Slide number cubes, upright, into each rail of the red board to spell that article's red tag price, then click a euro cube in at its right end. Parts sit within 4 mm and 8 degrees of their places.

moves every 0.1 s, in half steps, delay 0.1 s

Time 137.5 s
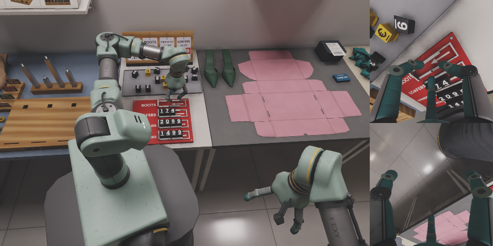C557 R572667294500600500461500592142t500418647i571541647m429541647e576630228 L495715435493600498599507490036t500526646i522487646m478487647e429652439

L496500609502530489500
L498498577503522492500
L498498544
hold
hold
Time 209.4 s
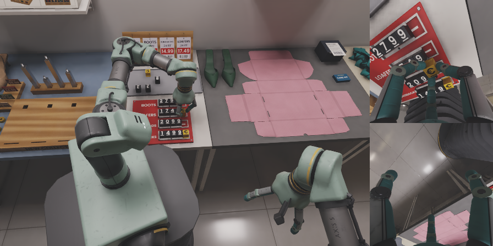C557 R572667294500600500461500592142t500418647i571541647m429541647e576630228 L507712406497600500600503510026t500519646i519490646m481490647e445657441

L516498460i495503498
L506498480
hold
hold
hold
L497512498497500498500
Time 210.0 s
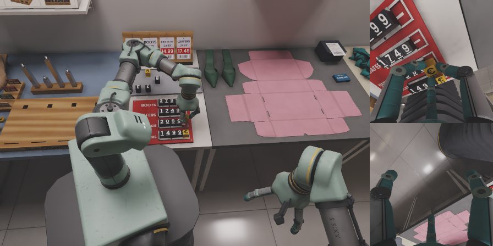C557 R572667294500600500461500592142t500418647i571541647m429541647e576630228 L509712400497600500600503509026t500519646i519490646m481490647e454659441

L492528497
L491538496497498498500
L491538496
L494532498
L497526498
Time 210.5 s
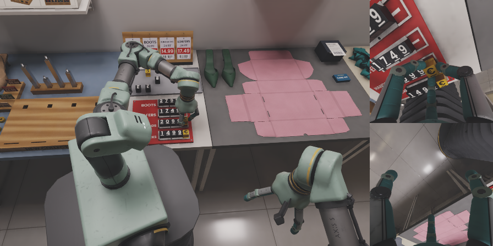C557 R572667294500600500461500592142t500418647i571541647m429541647e576630228 L509717400498600498600502509026t500519646i520490646m481490647e452661441

hold
hold
L499502497
Lt500496498i493503497m506503497
Lt500495498i492503497m507504497
Li491504497m508504497
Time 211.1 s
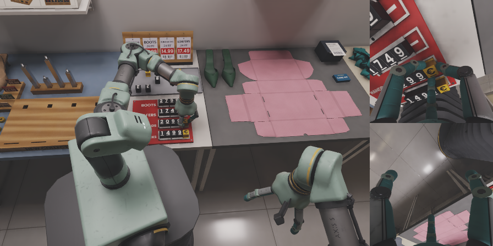C557 R572667294500600500461500592142t500418647i571541647m429541647e576630228 L508721400499600498600502510025t500519646i519490646m482490646e451663440

Lt500492497i488505495m511506495
L498504499t500484492i477512487m522512487
L498510499t500475485i467518476m532518476
L497516498t500474484i466518475m533519475
L497522498t500475485m533518476
L497526498
L497530498m533518476
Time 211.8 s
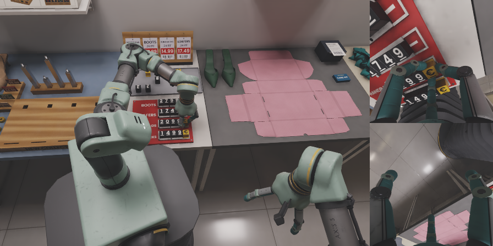C557 R572667294500600500461500592142t500418647i571541647m429541647e576630228 L509721400499600499600501509021t500516644i518491645m483491645e451663440

hold
hold
L495520497
L495512497
L495510497
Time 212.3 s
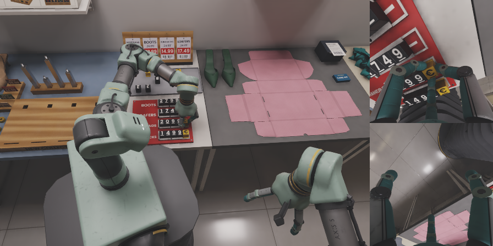C557 R572667294500600500461500592142t500418647i571541647m429541647e576630228 L509722400499600499600501510021t500516644i518491644m483491644e451664440

hold
hold
hold
L495502497
L495494497
hold
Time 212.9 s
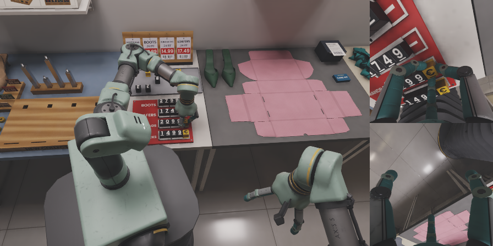C557 R572667294500600500461500592142t500418647i571541647m429541647e576630228 L509722400499600499600501510021t500516644i518491645m483491645e451663440

hold
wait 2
Lt500487494i481510491m518510490
Lt500499500i499500500m501500500
Lt500501500i501499500m499499500
Lt500502500i502499500m498499500
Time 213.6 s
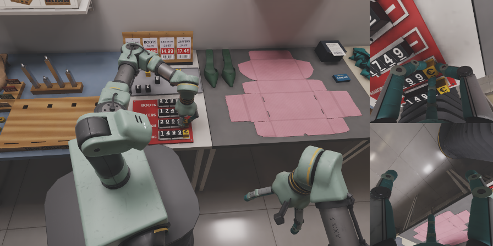C557 R572667294500600500461500592142t500418647i571541647m429541647e576630227 L509721400499600498600502510023t500517645i519491645m483491645e451663440

Lt500501499i501499499m499499499
hold
Lt500500499
L498496499
L498486499i499499500
L498466499
L499456509
L497456527t500499499
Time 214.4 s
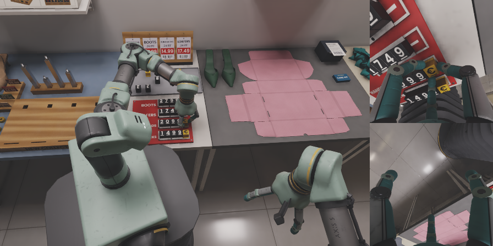C557 R572667294500600500461500592142t500418647i571541647m429541647e576630228 L508720400498600498600502510029t500521645i521490645m480490645e451663440

L494470558t500501501m499499501
L491482592500498500500t500503501i500499501m498498501
L487490627501496498500t500505502i501498501
L484496654m498498501
L483498670501496498500t500503501
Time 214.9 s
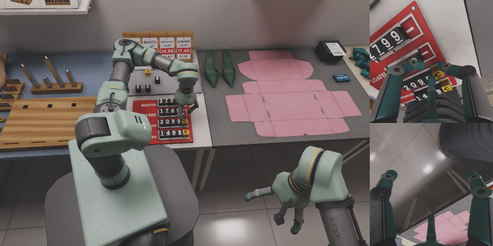C557 R572667294500600500461500592142t500418647i571541647m429541647e576630228 L508715411498600498599502510032t500523645i521489646m479489646e444658441

L482500676503496499500i501499501
L483500679503494499500
L481502681
L481502681503494499500
L481502681
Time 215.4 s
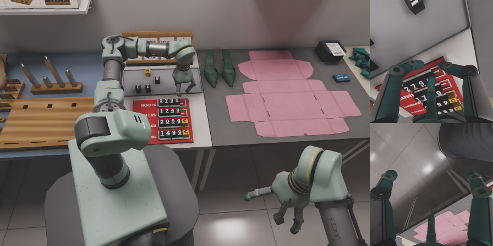C557 R572667294500600500461500592142t500418647i571541647m429541647e576630228 L505715445499600498599501513036t500526646i523487647m478487646e435656440

L482500672504496498500
L483500656
L488498626504498498500
L491498592503498499500
L495498556
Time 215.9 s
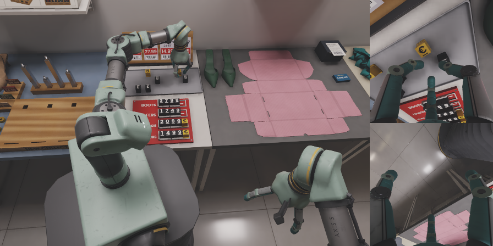C557 R572667294500600500461500592142t500418647i571541647m429541647e576630227 L501716475500600499599500516036t500526646i523487647m478487646e440656441

L496496528
L498496511
hold
hold
hold
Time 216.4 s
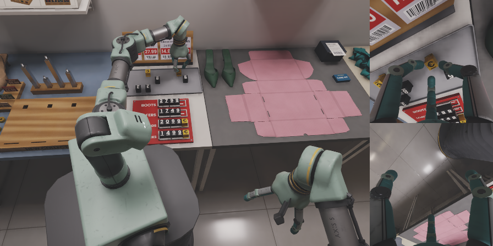C557 R572667294500600500461500592142t500418647i571541647m429541647e576630227 L500716485500600499599500517036t500526646i523487647m478487646e445656441

L499514497502496501500
L499530497502492501500
L499538497
L499534497
L499522497
hold
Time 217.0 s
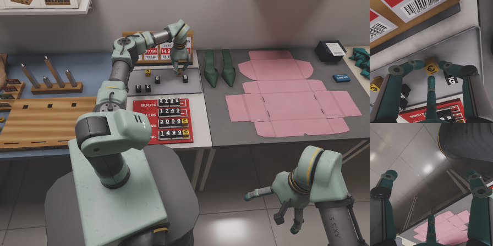C557 R572667294500600500461500592142t500418647i571541647m429541647e576630227 L500721485499600500598501520036t500526646i523487647m478487646e445658441

hold
hold
hold
Lt500496500i495502500m504502500
hold
Li495503500m504502500
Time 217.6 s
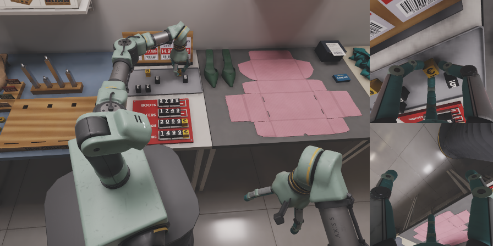C557 R572667294500600500461500592142t500418647i571541647m429541647e576630227 L500723485500600500598500520032t500524646i521488647m479488646e445659441

Lt500496501i499501500m500499500
Lt500496501m500499500
Lt500496500i500500499
Lt500499499i497502499m502501499
Lt500496498i492504497m507504497
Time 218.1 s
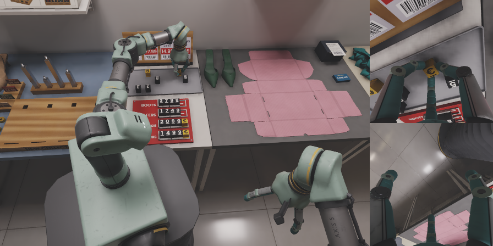C557 R572667294500600500461500592142t500418647i571541647m429541647e576630227 L500723485500600500598500520028t500519647i520489647m480488647e445659441

Lt500494497i489506495m510506495
Li490505496m510506496
L498482496
L498456496m509504497
L499438487
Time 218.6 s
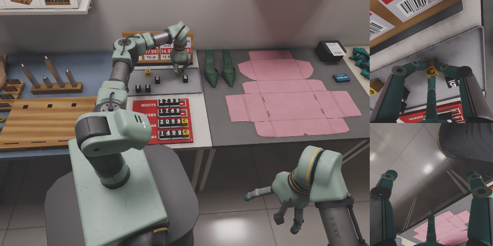C557 R572667294500600500461500592142t500418647i571541647m429541647e576630227 L500723485499600500598500520025t500518646i518490646m481490646e445659441

L502436468
L506448439500502500500
L508464406500504500500
L513478373499506502500
L513488347499508502500
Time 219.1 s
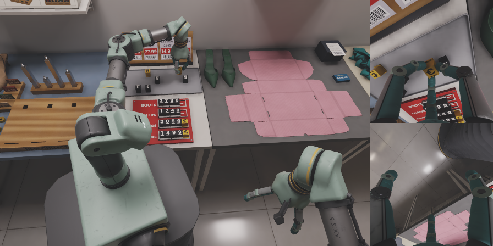C557 R572667294500600500461500592142t500418647i571541647m429541647e576630227 L502712476500600500598500519025t500518646i518490646m481489646e441655441

L517496330499508502500
L515498322499508502500
L517500318499508502500e506498502
L517500318498510503500e522502502
L516500327
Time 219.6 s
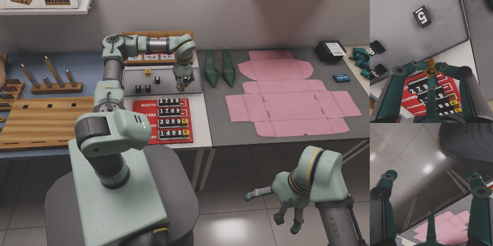C557 R572667294500600500461500592142t500418647i571541647m429541647e576630227 L505712444498600501599501514025t500518646i518490646m481489646e435655440

L516500342498508503500
L512500370497506501500
L508500403497506501500
L504498438
L501498465i491503497
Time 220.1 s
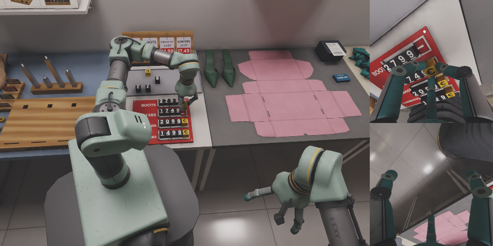C557 R572667294500600500461500592142t500418647i571541647m429541647e576630228 L508712419497600500600503509025t500518646i518490646m481489646e442656441

hold
hold
hold
hold
L497512498
L496526500
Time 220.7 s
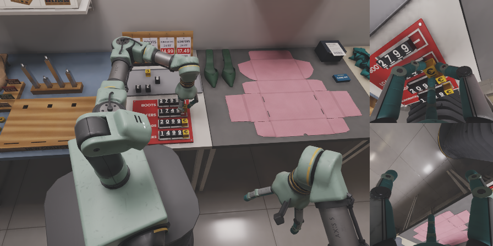C557 R572667294500600500461500592142t500418647i571541647m429541647e576630228 L508713415497600499600503508025t500518646i518490647m481489646e444657441

L494536498
L492536497m510503496
L494532498
L497526498
hold
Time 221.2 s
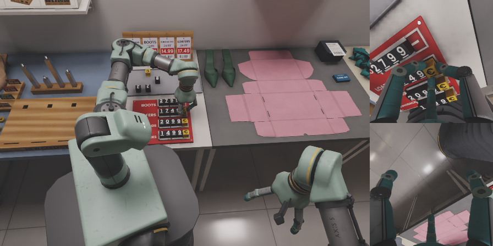C557 R572667294500600500461500592142t500418647i571541647m429541647e576630228 L507719415497600499600503508025t500518646i518490647m481489646e443659441

hold
Li490503496
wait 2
L499506497t500489495i481508491m518509491
L499510497t500480489i470515481m529516482
L498518496t500474484i464519473m535519474
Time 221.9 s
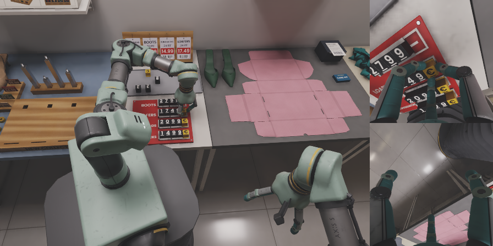C557 R572667294500600500461500592142t500418647i571541647m429541647e576630228 L508721415497600500600503508024t500517646i518490647m481489646e443660441

L497524498
L497528498
L497530498t500477487
L497530498t500476485i466519474m533519476
hold
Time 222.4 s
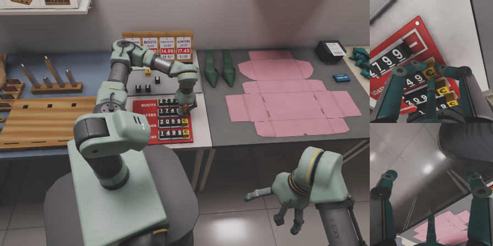C557 R572667294500600500461500592142t500418647i571541647m429541647e576630228 L508722415498600500600502509021t500515644i517490645m482489645e443660441

L495520497
L495512497
hold
L495512497
hold
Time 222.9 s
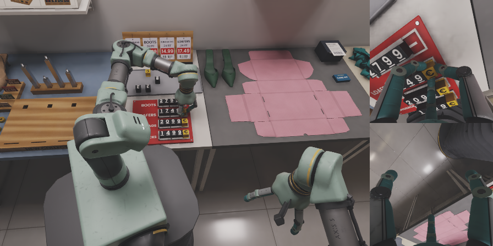C557 R572667294500600500461500592142t500418647i571541647m429541647e576630228 L508722415498600500600502509021t500515644i517490645m482489645e444660441

hold
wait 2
L495502497
L495494497
hold
L497494498
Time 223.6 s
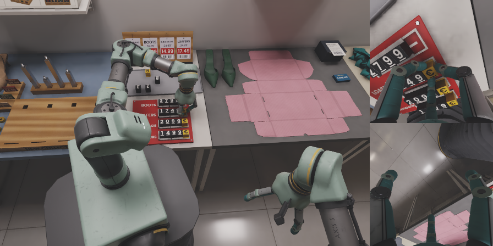C557 R572667294500600500461500592142t500418647i571541647m429541647e576630228 L508721415497600500600503509021t500515644i517491645m482490645e443660441

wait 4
Lt500481489i473515483m526515483
Lt500493497i490505496m510505496
Lt500501500i501500500m499500500
Lt500502500i501499500m498499500
Lt500502500i502498500m498498500
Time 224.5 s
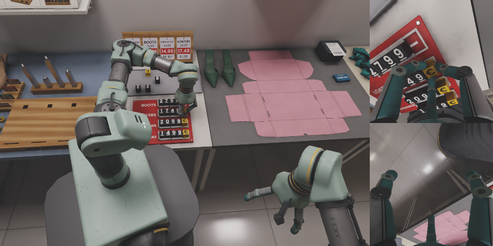C557 R572667294500600500461500592142t500418647i571541647m429541647e576630227 L508721415497600499600503508025t500518645i519491646m480490646e443660441

Lt500501499
Lt500501499i501499499
hold
L499494497
L499478497m501501499
L497460501500502500500
L488456511500508500500
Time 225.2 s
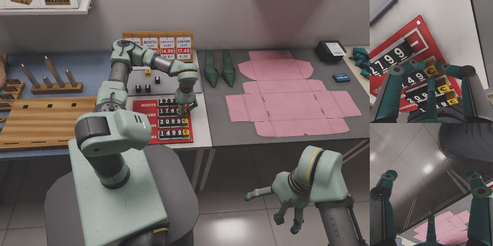C557 R572667294500600500461500592142t500418647i571541647m429541647e576630228 L507720415497600499600503508029t500520644i521489645m479488645e443660441

L475462531498516499500
L455476559498528499500t500503501i500499501m499499501
L435486587498538499500t500504502i501499501m498499501
L417494611499550497500t500505502i501498501m498498501
L405498629501558498500
